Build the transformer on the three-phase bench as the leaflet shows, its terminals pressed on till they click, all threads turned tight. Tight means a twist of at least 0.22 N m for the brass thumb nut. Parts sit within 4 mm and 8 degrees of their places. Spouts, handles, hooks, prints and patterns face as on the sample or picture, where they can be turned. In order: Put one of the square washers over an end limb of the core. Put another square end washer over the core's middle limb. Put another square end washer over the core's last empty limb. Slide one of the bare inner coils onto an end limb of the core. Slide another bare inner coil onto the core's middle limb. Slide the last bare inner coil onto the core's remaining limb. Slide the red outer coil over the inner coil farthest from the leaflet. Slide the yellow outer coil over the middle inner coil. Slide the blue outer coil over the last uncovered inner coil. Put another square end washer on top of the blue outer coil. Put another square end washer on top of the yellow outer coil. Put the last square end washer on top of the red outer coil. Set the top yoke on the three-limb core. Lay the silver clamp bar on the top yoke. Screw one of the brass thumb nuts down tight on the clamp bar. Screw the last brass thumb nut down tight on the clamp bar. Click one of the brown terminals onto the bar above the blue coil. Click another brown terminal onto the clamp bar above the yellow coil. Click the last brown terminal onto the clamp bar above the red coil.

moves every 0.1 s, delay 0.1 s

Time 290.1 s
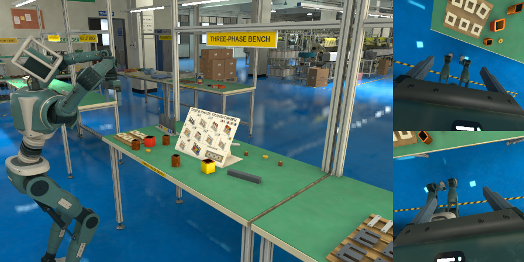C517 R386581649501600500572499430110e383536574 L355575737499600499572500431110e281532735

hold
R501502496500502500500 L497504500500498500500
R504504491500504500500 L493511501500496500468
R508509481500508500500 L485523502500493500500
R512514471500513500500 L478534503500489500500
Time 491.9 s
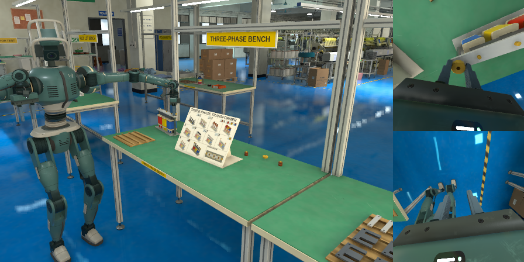C517 R289592610500600499435499424039e221564592 L458631782499600500516500599031e386561795

L500501499500558500500
L500501499500558500500
L500501499500558500500e501498500
L500501499500558500500
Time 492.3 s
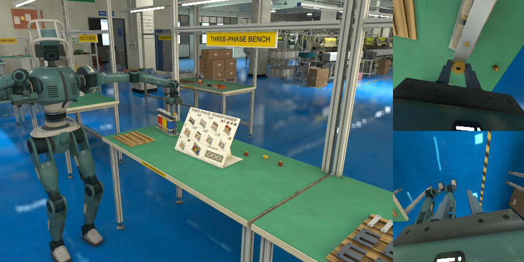C517 R289592610500600499435499424039e221564592 L458631782499600501584501555031e386562795

L500501499500558500500
L500500499500558500500
L500500499500558500500
L500500499500558500500
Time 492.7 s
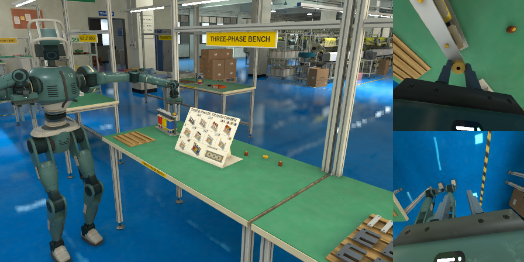C517 R289592610500600499435499424039e221563592 L458631782499600501597501475031e386562795

L500500499500558500500
L500500499500558500500
Re500500499 L500500499500558500500e500497500
L499500499500554500500
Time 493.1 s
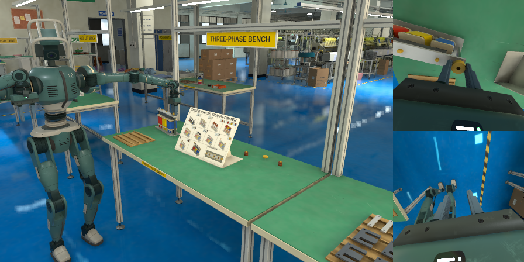C517 R289592610500600499435499424039e221563592 L458631782499600501547501412031e386562795

L499500499500535500500
hold
hold
hold
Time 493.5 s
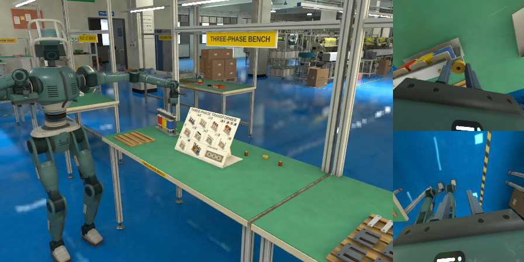C517 R289592610500600499435499424039e221563592 L458631782500600501496501400031e386562795

L499500499500500500510
L499500499500500500509
L500500500
hold
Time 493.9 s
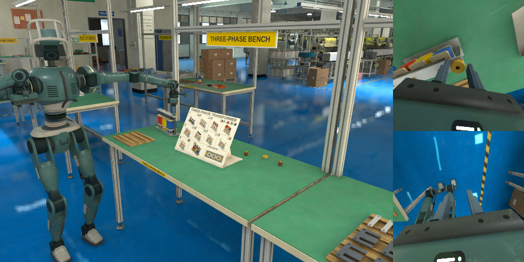C517 R289592610500600499435499424039e221563592 L458631781499600501496501400040e386562795

L501500500500487500500
L500500500500465500500
L500500500500449500500
L500500501500443500500
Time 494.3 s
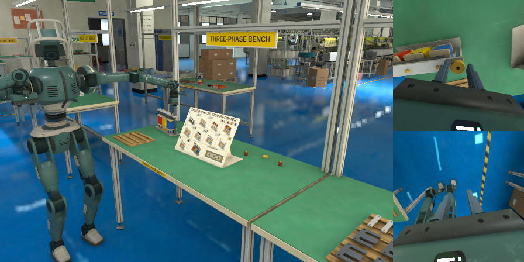C517 R289592610500600499435499424039e221563592 L458631782499600501528501404040e386562795

L500500500500442500500
L500500500500442500500
L500500500500442500500
L500500500500442500500
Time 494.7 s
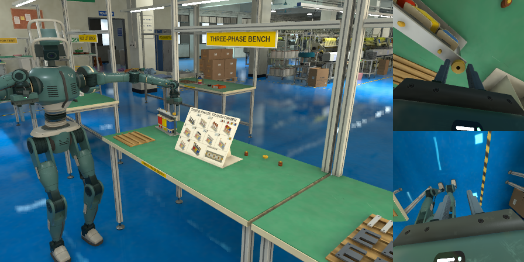C517 R289592610500600499435499424039e221563592 L458631782499600501590501456040e386562795

Re500500499 L500500500500442499500e500496501
L500500500500442499500
L500500500500442500500
L500500500500442500500
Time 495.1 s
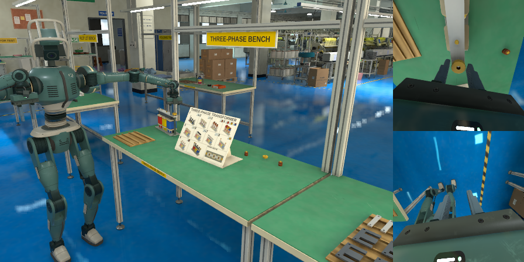C517 R289592610500600499435499424039e221563592 L458631782499600501593500537040e386561795

L500500500500442500500
L499500500500442500500
L499500500500442500500
L500500500500443500500
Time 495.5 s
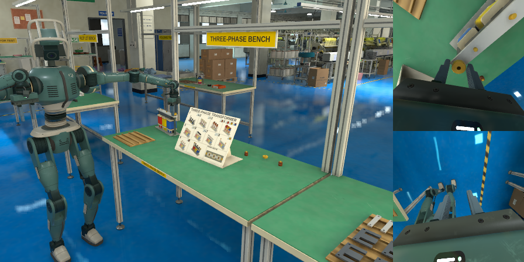C517 R289592610500600499435499424039e221563592 L458631782499600501535500594040e386561795

L501500500500443500500
L500500500500442500500
Re500500499 L500500500500442500500e500496500
L500500501500442500500
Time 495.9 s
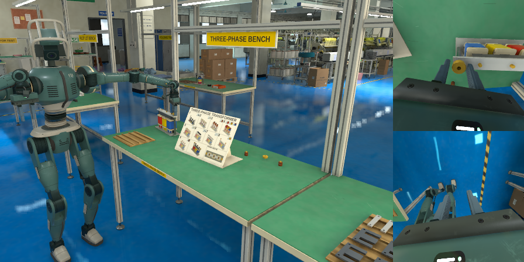C517 R289592610500600499435499424039e221563592 L458631782499600501455499589040e386562795

L501499500500442500500
L500500500500442500500
L500500500500442500500
L500500500500442500500
